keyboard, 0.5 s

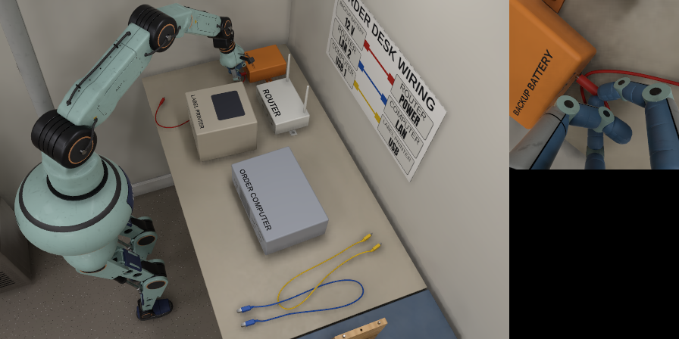R -45 1276 1298, 27 96 11, -85 29 -44, 17, tips 0 28 100, 8 8 136, -8 7 137. Base. Camera 1308, 1 83 56, 100 -1 0

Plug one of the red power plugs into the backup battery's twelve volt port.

> d5 w1 x15
